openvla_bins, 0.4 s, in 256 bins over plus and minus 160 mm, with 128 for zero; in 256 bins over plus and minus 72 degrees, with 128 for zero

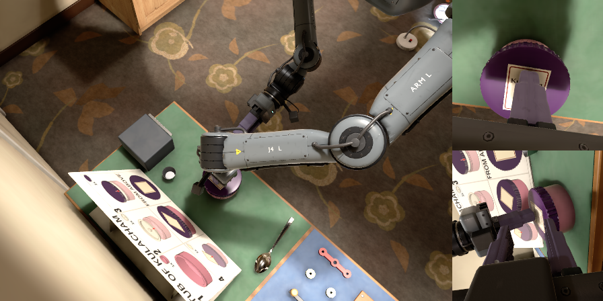R 41 -46 1113, -66 75 0, 20 17 96, 40. L -23 78 1097, -2 39 92, -71 -65 26, 0. Base. Camera 1109, 2 -40 -92

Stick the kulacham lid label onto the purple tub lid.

127 106 128 128 128 128 164 136 122 135 128 128 128 0 128 128 128
